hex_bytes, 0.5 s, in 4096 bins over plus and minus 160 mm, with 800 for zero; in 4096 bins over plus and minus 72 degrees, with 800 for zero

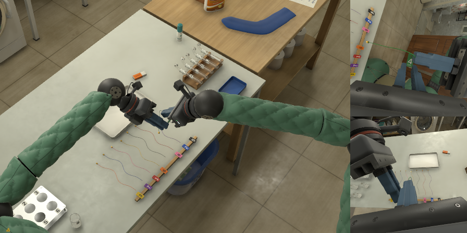R 10 1221 928, -61 71 36, 47 -4 88, 0. L 1 1244 896, 78 60 -16, 54 -78 -32, 14. Camera 1559, 3 80 60, 100 -3 0

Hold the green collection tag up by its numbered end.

74E7E57F0800800800FF9800800800800800800FFF
